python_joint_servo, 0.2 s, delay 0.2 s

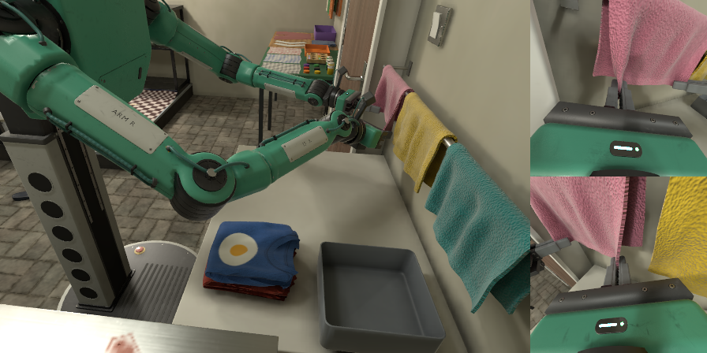R joints 57 10 -66 69 11 -24 44, 817 97 196, 79 55 -27, 58 -82 0, 3. L joints 43 41 -50 78 24 0 33, 822 270 203, 90 -43 -5, -43 -90 0, 5. Torso joints 685. Base. Camera 561 -734 571, -8 83 -55, 99 11 3
right.servo_j([0.986, 0.170, -1.158, 1.207, 0.190, -0.418, 0.768])
right.gripper.move(0.003)
left.servo_j([0.749, 0.724, -0.878, 1.369, 0.412, -0.001, 0.575])
left.gripper.move(0.005)
torso.move(0.685)
base.move(0.000, 0.000, 0.000)

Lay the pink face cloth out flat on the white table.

right.servo_j([1.001, 0.203, -1.180, 1.288, 0.271, -0.498, 0.772])
right.gripper.move(0.000)
left.servo_j([0.750, 0.781, -0.902, 1.467, 0.448, -0.097, 0.610])
left.gripper.move(0.000)
